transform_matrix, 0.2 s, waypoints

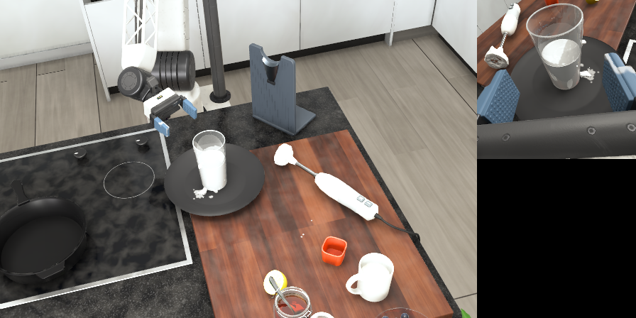R 567 -36 209, 84 50 -21, 51 -86 0, 94. Camera 1868 -101 1283, -71 12 -69, 23 97 -7
matrix: 0.175 0.515 0.839 0.567 0.110 -0.857 0.503 -0.036 0.978 0.004 -0.207 0.209; gripper: 0.094

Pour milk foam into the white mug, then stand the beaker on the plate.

matrix: 0.176 0.516 0.839 0.564 0.109 -0.857 0.504 -0.038 0.978 0.003 -0.207 0.214
